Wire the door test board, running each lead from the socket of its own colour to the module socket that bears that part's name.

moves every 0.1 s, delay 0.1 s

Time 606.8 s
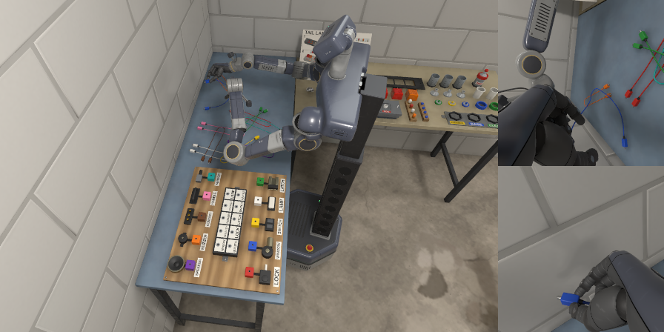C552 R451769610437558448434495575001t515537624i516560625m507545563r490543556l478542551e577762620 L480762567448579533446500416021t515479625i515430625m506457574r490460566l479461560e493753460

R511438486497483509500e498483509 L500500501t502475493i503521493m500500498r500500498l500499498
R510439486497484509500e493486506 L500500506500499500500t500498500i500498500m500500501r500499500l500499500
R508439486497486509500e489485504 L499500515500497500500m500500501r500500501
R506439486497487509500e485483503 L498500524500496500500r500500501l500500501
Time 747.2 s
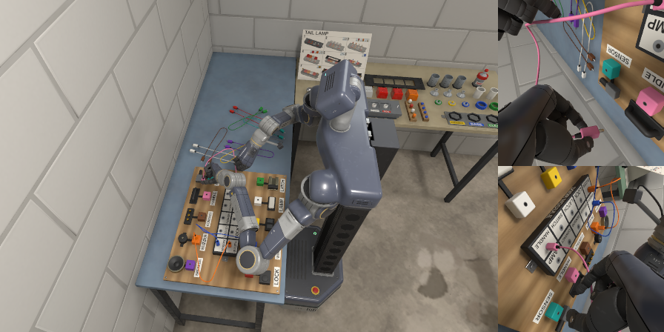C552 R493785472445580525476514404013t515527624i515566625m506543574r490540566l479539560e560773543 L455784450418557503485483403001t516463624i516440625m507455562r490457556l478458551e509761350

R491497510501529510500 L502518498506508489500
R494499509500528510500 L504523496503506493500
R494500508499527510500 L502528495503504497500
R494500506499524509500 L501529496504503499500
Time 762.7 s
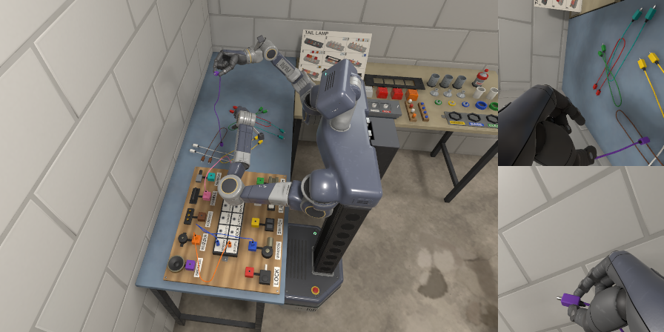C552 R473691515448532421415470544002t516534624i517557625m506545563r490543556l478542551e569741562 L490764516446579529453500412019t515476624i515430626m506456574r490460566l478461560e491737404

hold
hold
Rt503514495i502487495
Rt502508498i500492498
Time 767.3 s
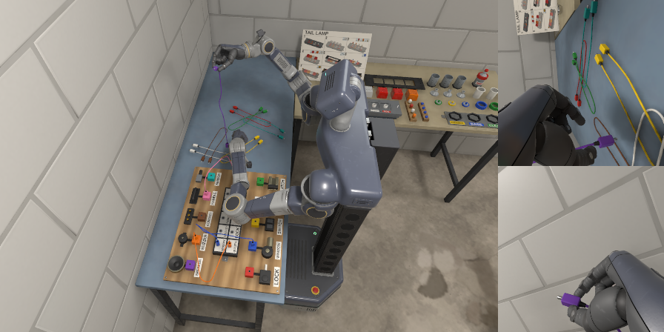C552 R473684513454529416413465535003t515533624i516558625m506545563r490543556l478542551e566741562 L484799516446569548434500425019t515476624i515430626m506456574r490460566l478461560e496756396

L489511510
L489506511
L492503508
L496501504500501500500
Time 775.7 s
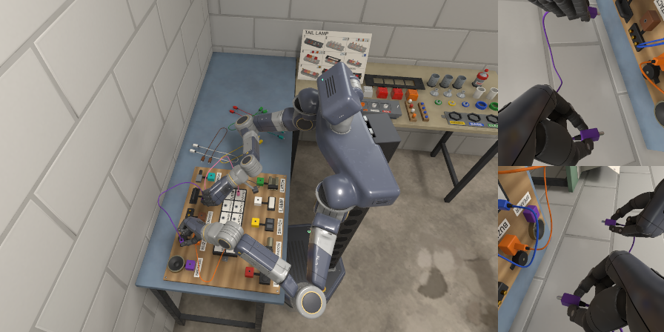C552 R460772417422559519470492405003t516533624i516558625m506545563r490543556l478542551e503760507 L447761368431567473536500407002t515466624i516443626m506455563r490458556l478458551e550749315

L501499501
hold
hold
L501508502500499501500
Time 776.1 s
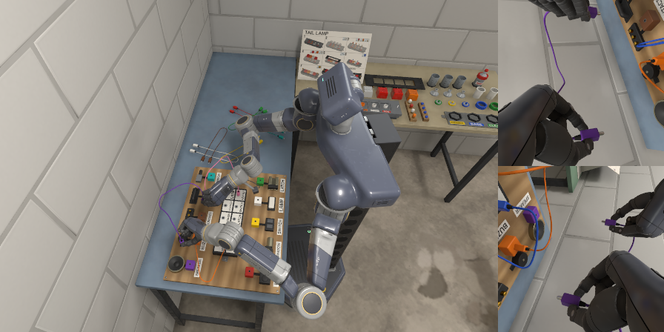C552 R460772417422559520470492405003t516533624i516558625m506545563r490543556l478542551e503760507 L447761368431567473536500407002t515466624i516443626m506455563r490458556l478458551e550749315

L501518502499498501500
L502532501499497502500
L501543501499496503500
L501548502500496504500
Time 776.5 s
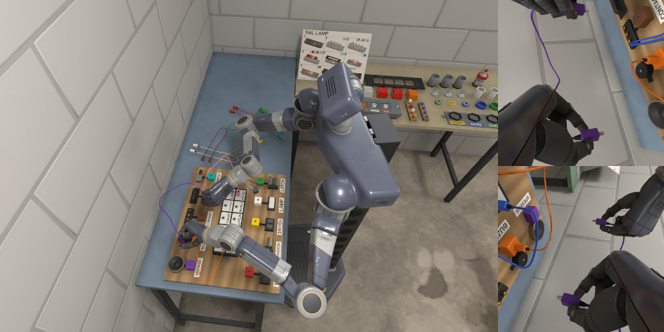C552 R460772417422559520470492405003t516533624i516558625m506545563r490543556l478542551e503760507 L447769368431566470539500408002t515466624i516443626m506455563r490458556l478458551e552755317

L501548502500497503500e517530515
L501543500502499502500
L501537499503502501500
L501531498504504500500
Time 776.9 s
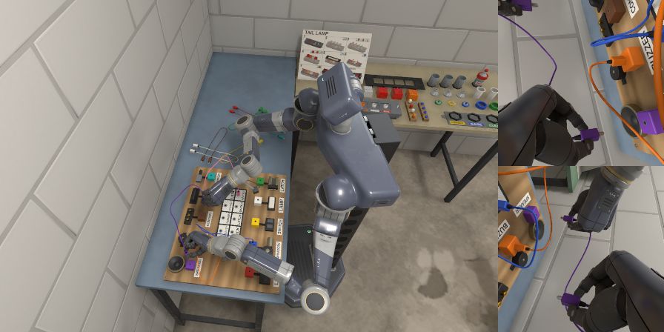C552 R460772417422559519470492405003t516533624i516558625m506545563r490543556l478542551e503760507 L447790368429563468543502410002t515466624i516443626m506455563r490458556l478458551e559768323

L501527498505505499500
L501520498504504499500
L501512499502502500500i504520492r500499499
L501505500501501500500
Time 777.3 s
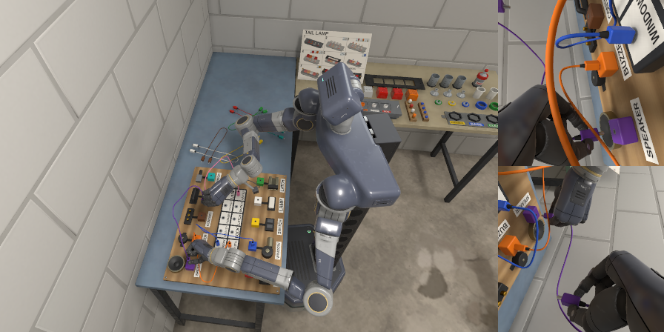C552 R460772417422559520470492405003t516533624i516558625m506545563r490543556l478542551e503760507 L446803367428565477537508407002t515466624i516443626m506455563r490458556l478458551e561766321

hold
hold
L501499502
hold
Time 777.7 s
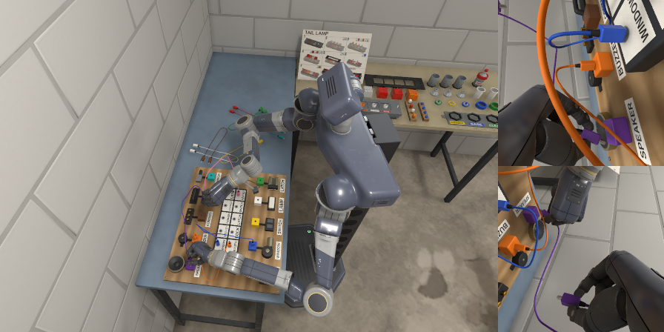C552 R460772417422559520470492405003t516533624i516558625m506545563r490543556l478542551e503760507 L446804367428565478536509407000t511464623i525445626m506455563r490457556l478458551e561765321

hold
hold
L501499502
hold
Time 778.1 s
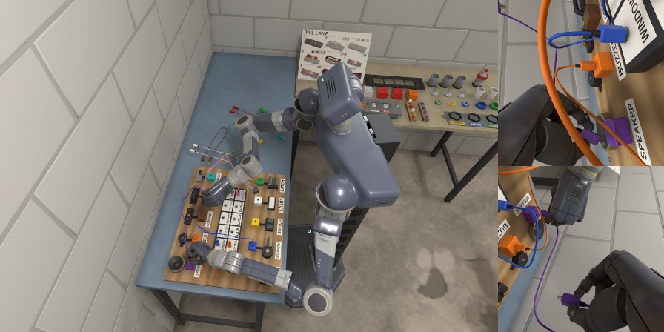C552 R460772417422559520470492405003t516533624i516558625m506545563r490543556l478542551e503760507 L446804367428566478536509407000t510464623i525445626m506455563r490457556l478458551e561765321

hold
hold
hold
hold
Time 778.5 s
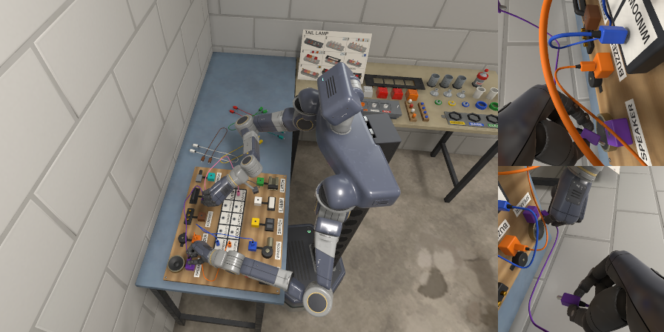C552 R460772417422559520470492405003t516533624i516558625m506545563r490543556l478542551e503760507 L446804367428566478536509407000t510464623i525445626m506455563r490457556l478458551e561766321

hold
hold
Lt506484495i494515493
Lt506486496i494514494
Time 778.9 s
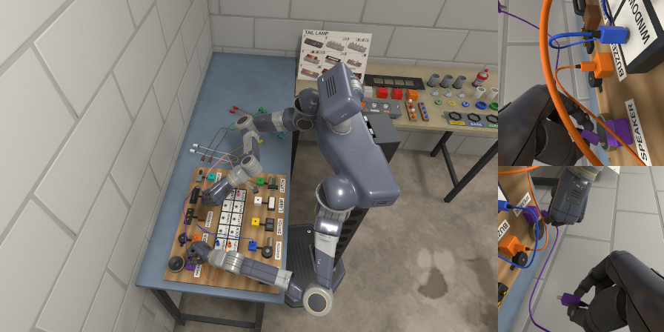C552 R460772417422559520470492405003t516533624i516558625m506545563r490543556l478542551e503760507 L446804367428566478536509407000t510464623i525445626m506455563r490457556l478458551e561766321

Lt506488497i494513495
hold
Lt506487497i500514495
Li502514495
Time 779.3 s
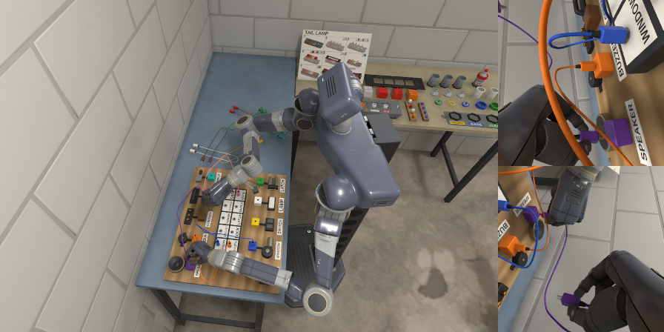C552 R460772417422559520470492405003t516533624i516558625m506545563r490543556l478542551e503760507 L446804367428566478536509407002t512466624i516443626m506455563r490457556l478458551e561766321

Lt504486496i502513495
hold
hold
hold
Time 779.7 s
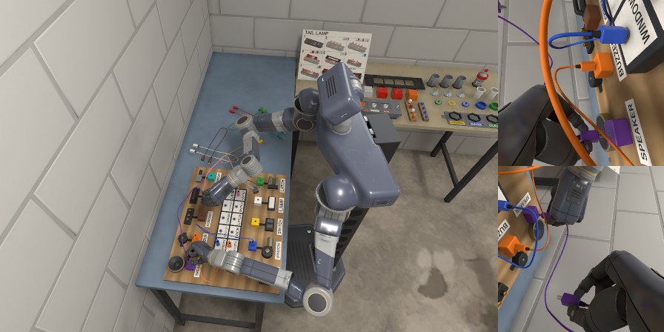C552 R460772417422559520470492405003t516533624i516558625m506545563r490543556l478542551e503760507 L446804367428566478536509407003t512467625i516443626m506455563r490457556l478458551e561766321

Lt503487496i502513496
hold
hold
L501501501504500500500t504485496i503515495
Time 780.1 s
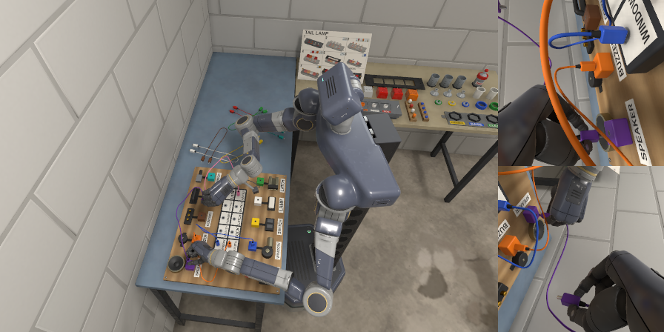C552 R460772417422559520470492405003t516533624i516558625m506545563r490543556l478542551e503760507 L446804367428566478536509407003t512466625i516443626m506455563r490457556l478458551e561766321

L500503500507500500500t504484495i503516494
L500503499
L500502500501500500500t504483495i502516494
L501503501i502516494
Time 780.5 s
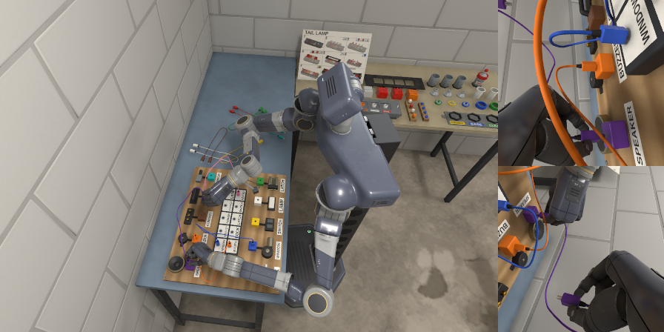C552 R460772417422559520470492405003t516533624i516558625m506545563r490543556l478542551e503760507 L446806367428567482536515408002t513467625i517443626m506455563r490457556l478458551e561764320

L501503502e498498499
L502504501
L501504501
L501504501
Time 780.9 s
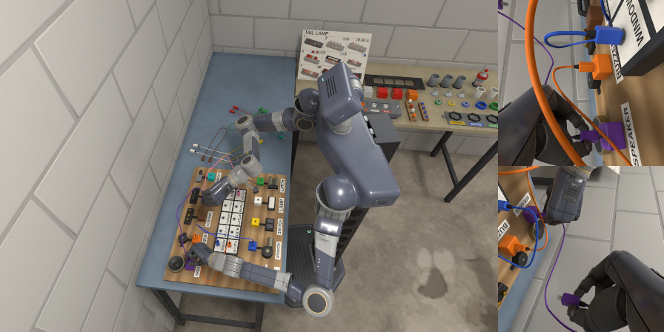C552 R460771417422559519470492405003t516533624i516558625m506545563r490543556l478542551e503760507 L446807367428567482536515408002t512466625i517443626m506455563r490457556l478458551e561764320

hold
L501502500
hold
hold
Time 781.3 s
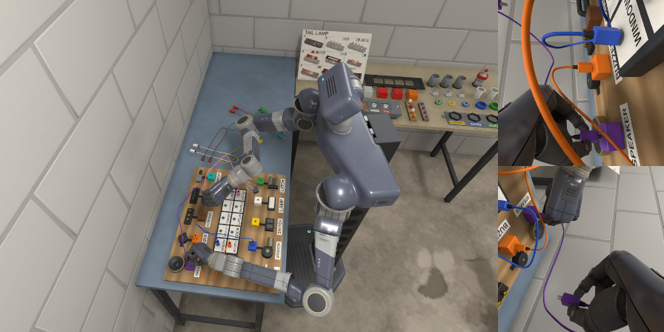C552 R460772417422559520470492405003t516533624i516558625m506545563r490543556l478542551e503760507 L446807368428567482536515408002t511466625i517443626m506455563r490457556l478458551e561764320

L502504497t505481494i503519492r500499500
L502506495t506473489i504527487
L502508494t506472489i504529486
L502508494t507473489
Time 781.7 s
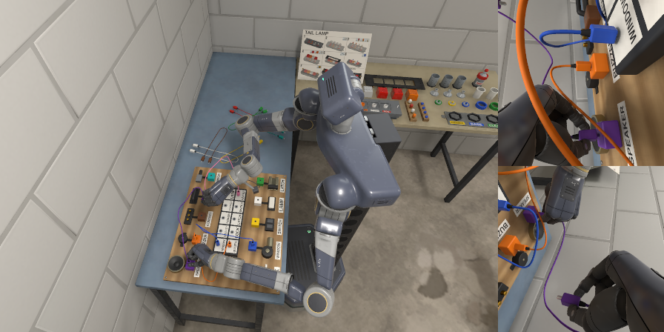C552 R460771417422559519470492405003t516533624i516558625m506545563r490543556l478542551e503760507 L446808367427567483536515408000t510464624i518443626m506455563r490457556l478458551e561764320

L502509494
L502509494
L501506494
hold
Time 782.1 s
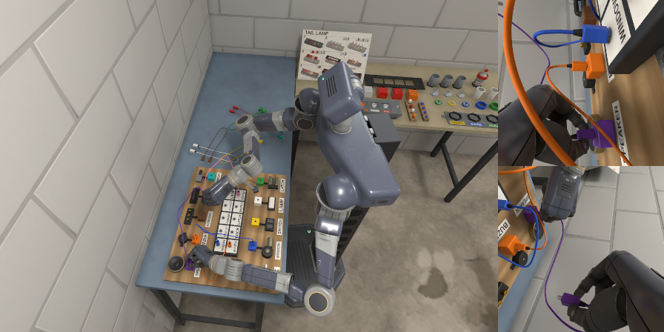C552 R460771417422559519470492405003t516533624i516558625m506545563r490543556l478542551e503760507 L447810366427566483536516408000t509463624i517441627m506455563r490457556l478458551e562765320

hold
L501503497
L501500499
L500498501e496494497
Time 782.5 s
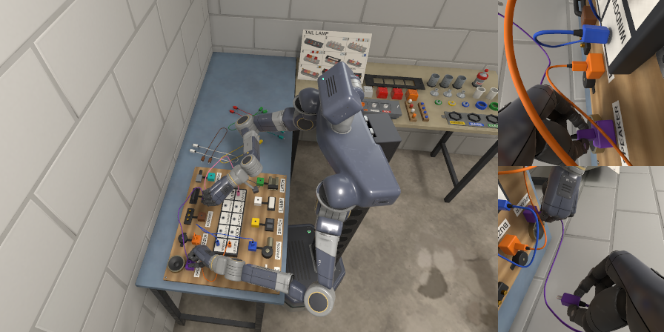C552 R460772417422559519470492405003t516533624i516558625m506545563r490543556l478542551e503760507 L447810366427567483536515408000t509463624i517441627m506455563r490457556l478458551e562765320

L501497501e496495497
L501497500
hold
hold
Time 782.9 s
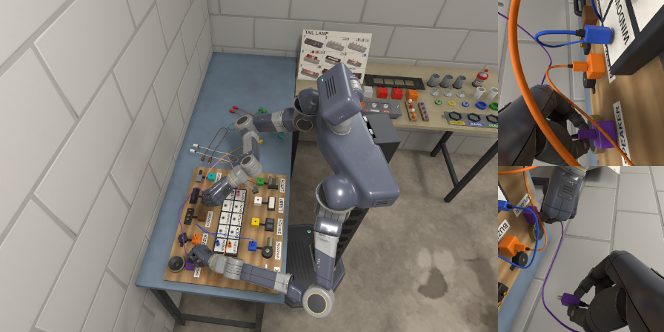C552 R460772417422559519470492405003t516533624i516558625m506545563r490543556l478542551e503761507 L447809367428567483536515408000t510463624i517442627m506455563r490457556l478458551e561763319

hold
hold
Lt507482493i503522491m500500502r500501502l500501501
Lt505497498i500505496m500501507r500501504l501502506
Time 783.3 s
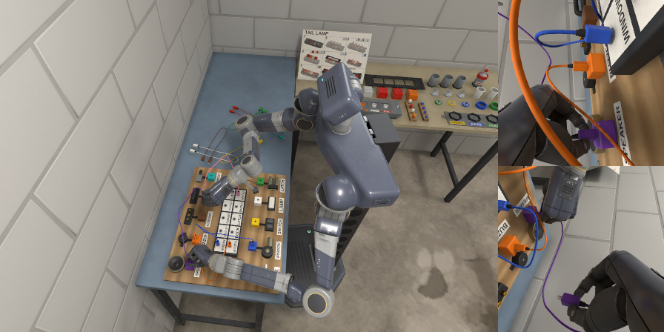C552 R460771417422559519470492405003t516533624i516558625m506545563r490543556l478542551e503760507 L447809367428567482536515408000t510463624i517442627m506455563r490457556l478458551e561763319

Lt505508500i499493498r500504507l501502505
Lt504508500i499491499m500501508r500502508l500501504
Lt503509501i499491500m500501505l500500502
Lt501504501i499495501m500501504l500500502
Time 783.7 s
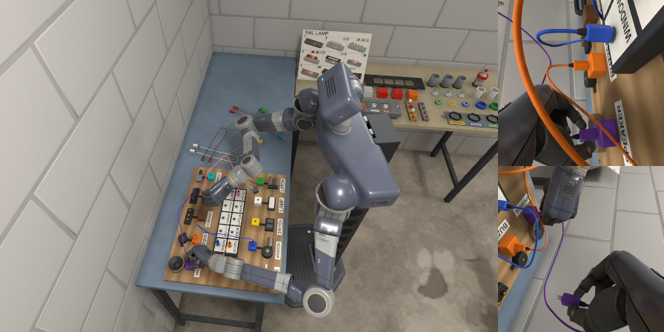C552 R460771417422559520470492405003t516533624i516558625m506545563r490543556l478542551e503760507 L447809366428567482536515408010t515471624i515436625m506456571r490460564l478461556e561763319

Li500499500m500500502
Lt500499500i500501500r500500501l500500502
hold
L501499502
Ll501500501
hold
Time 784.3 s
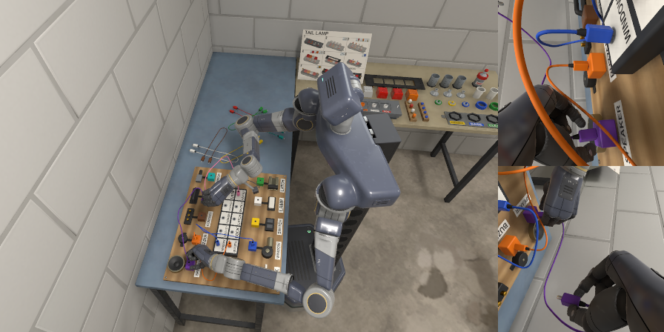C552 R460772417422559520470492405003t516533624i516558625m506545563r490543556l478542551e503760507 L447809366428567482536515408013t515473625i515433625m507456574r490460566l478461559e561763319

R502500501500499500500 L502499501
R505504498501496499500 L506497502
R509508494502490498500 L512493504
R516515489503483497500 L520485506
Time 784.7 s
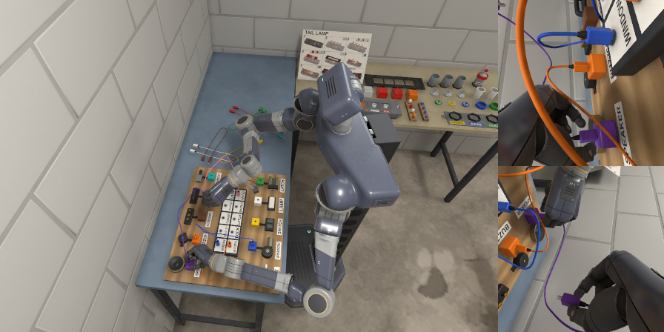C552 R461772416421559518473493404003t516533624i516558625m506545563r490543556l478542551e503760507 L448809367428567482536515408013t515473625i515433625m507456574r490460566l479461559e562763319

R521521485504477496500 L525476508499501499500
R523526484504474496500t500508497i501492497e500487516 L520470510496502496500
R521528485504475496500t500510497i501490497 L510468511492504493500
R516531489502481497500t501512497i502488496 L495473515488507488500
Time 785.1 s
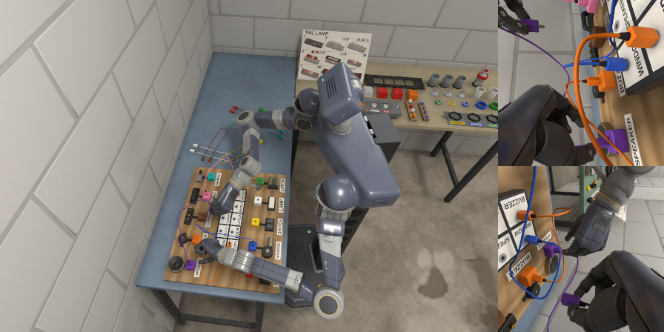C552 R469781408422563496505499400003t516533624i516558625m506545563r490543556l478542551e504758513 L457799370429568482535512407013t515473625i515433625m507456574r490460566l479461559e569763318

R511533493501488498500t501514496i502486495 L485478518486510484500
R508534496500493500500t501512497i502488496 L485478514488514485500
R506531499499497501500t500506498i501493498 L491478506492516488500
R506523500 L499481498496514493500
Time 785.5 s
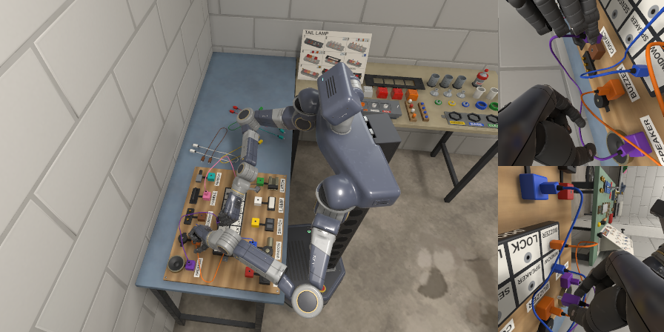C552 R474796404426565482525502403002t516534624i516558625m506545563r490543556l478542551e506759515 L452789376441578478520488403013t515473625i515433625m507456574r490460566l479461559e547747315

R505514500499499500500 L504487492498511497500
R503507500i501492497 L503494493499506500500
L501498497500502500500
hold
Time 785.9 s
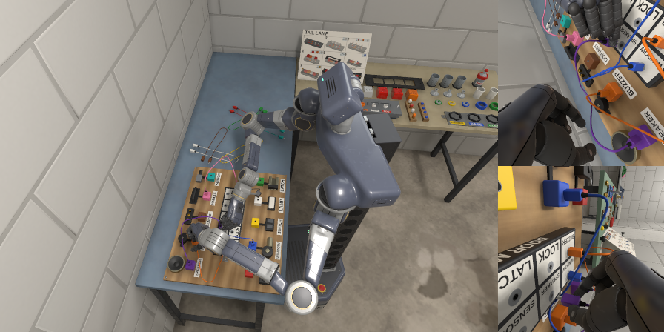C552 R476804404426564480527500404003t516533624i516558626m506545563r490543556l478542551e510764516 L453783374443581484503482402013t515473625i515433625m507456574r490460566l479461559e543742315

hold
hold
hold
hold
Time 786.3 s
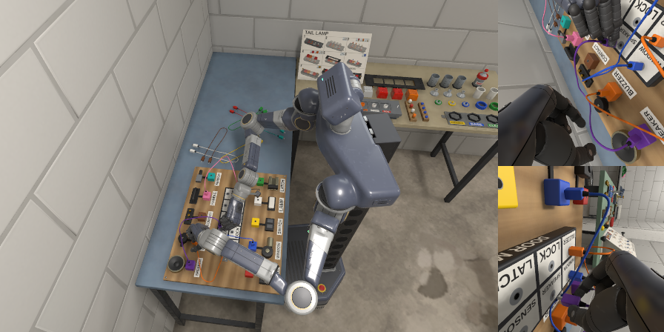C552 R476804404426565480527500404003t516533624i516557625m506545563r490543556l478542551e509764516 L452783374444581484502483402013t515473625i515433625m507456574r490460566l479461559e543742315

R501499501 L501500500
L501500500
hold
hold
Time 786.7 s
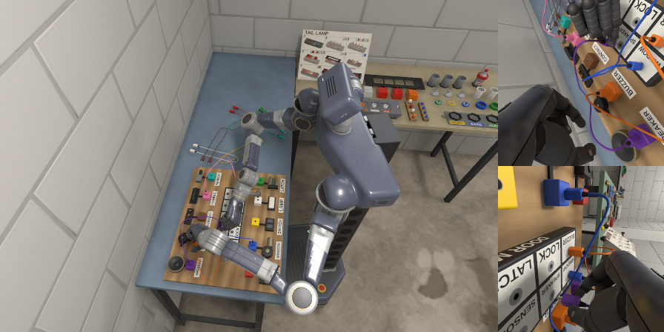C552 R476804404426565480527500404003t516533624i516557625m506545563r490543556l478542551e509764516 L452784373444581484503483402013t515473625i515433625m507456574r490460566l479461559e543742315

R501501500t501509497
R501504499t501510497i501491497
R501504499t501511497
R501503500t501510497i502490497
R501504501
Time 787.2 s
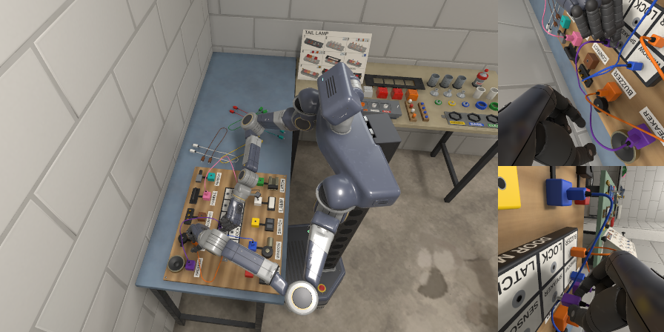C552 R476805403426565480527500404003t516533624i516558625m506545563r490543556l478542551e510765515 L452784373444581484503483402013t515473625i515433625m507456574r490460566l479461559e544742315

R501504501
R501504501
R501504501
R500503501t502512496i501487495
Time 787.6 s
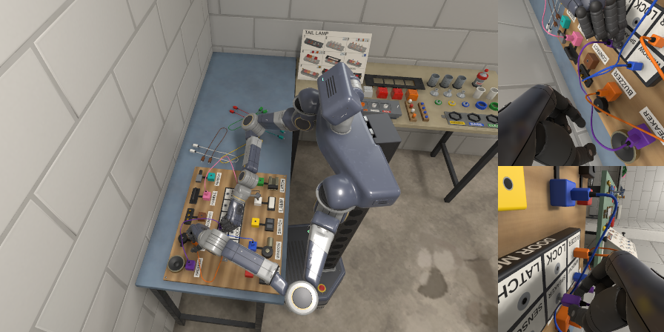C552 R476807403426564480527500404003t515534624i516558625m506545563r490543556l478542551e511766515 L452784373444581484503483402013t515473625i515433625m507456574r490460566l479461559e544742315

Rt503514495i502485494
Rt504516495i503482493
Rt504519493i504481492
Rt504523491i504476489
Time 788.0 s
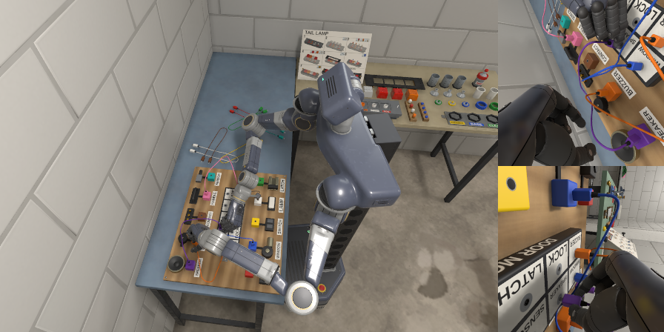C552 R476807403426564479527500404002t515534623i516558625m506545563r490543556l478542551e511766515 L452784373444581484503483402013t515473625i515433625m507456574r490460566l479461559e543742315

R499503503i504476489
R498506506t504523491i502475488
R497508508
R497509508
